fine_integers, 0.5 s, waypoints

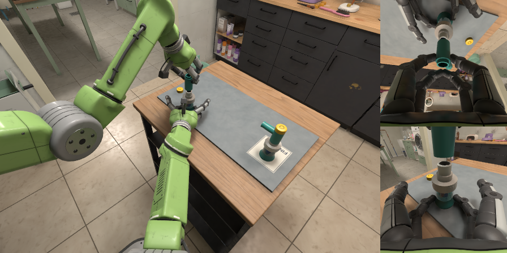R 557 297 45, 72 67 -21, 68 -73 -1, 126, tips 18 -78 145, 18 74 147, -18 28 150, -18 -25 150. L 578 305 163, 49 11 -86, -22 98 0, 20, tips 18 17 145, 18 -19 145, -18 -6 146, -18 3 146. Base. Camera 211 -125 528, 43 51 -75, 76 -65 0
55743,29711,4530,-19930,-7743,-16058,12610,1842,-7829,14521,1842,7431,14683,-1842,2836,15006,-1842,-2525,14998,57844,30474,16258,-2915,25985,720,2017,1827,1677,14521,1842,-1940,14541,-1842,-564,14572,-1842,307,14591,0,0,0

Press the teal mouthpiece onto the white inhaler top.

55703,29655,4568,-19922,-7741,-16059,12610,1842,-7837,14516,1842,7389,14604,-1842,2399,14959,-1842,-2212,14984,57781,30356,15972,-2860,25957,819,548,1834,-1857,12318,1842,3046,11080,-1842,3962,10468,-1842,-4383,10160,-3,2,-1
